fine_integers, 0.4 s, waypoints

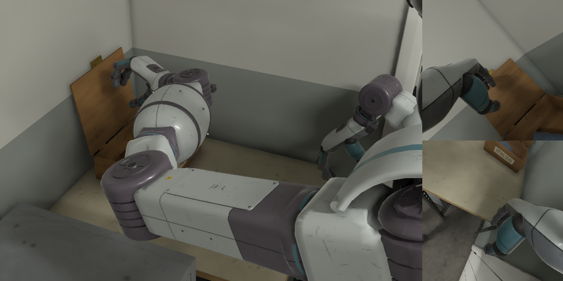R 326 -508 862, -30 -2 -95, 95 5 -30, 59, tips 21 18 153, 30 98 154, 6 98 155. L 871 -316 1045, 67 0 -74, -72 21 -66, 43, tips 22 -26 153, 30 -89 155, 6 -90 155. Base. Camera 8 703 1772, 43 -71 -55, -85 -52 1
32569,-50849,86233,-20050,-21183,3288,5942,2142,1807,15331,2964,9791,15433,592,9787,15488,87134,-31555,104512,-15721,19413,-6033,4275,2157,-2620,15331,2991,-8893,15465,571,-8976,15456,0,0,0

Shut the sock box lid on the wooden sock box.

32600,-50890,86243,-20051,-21184,3290,5949,2155,1786,15357,2967,9796,15430,594,9745,15487,91094,-29566,107379,-16020,15992,-7869,4401,2130,-2511,15308,2991,-8998,15465,571,-9069,15455,3,-1,0
